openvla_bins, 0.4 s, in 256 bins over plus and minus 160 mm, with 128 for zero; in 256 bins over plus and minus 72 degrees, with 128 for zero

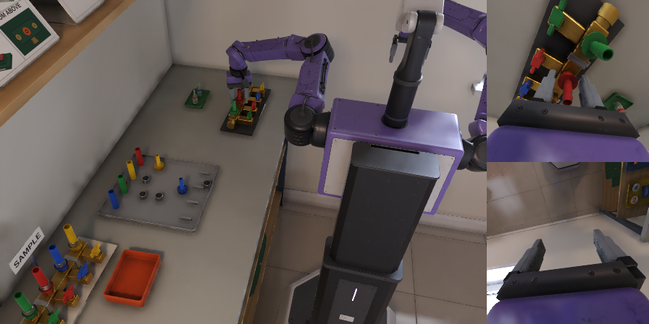R 587 -367 1501, 1 73 68, -97 -17 19, 94. L -17 -255 1703, 1 73 68, -99 8 -7, 46. Base. Camera 1046, -1 -73 -68

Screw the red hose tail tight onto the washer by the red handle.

128 128 128 128 128 128 255 128 128 129 127 66 71 126 128 128 128
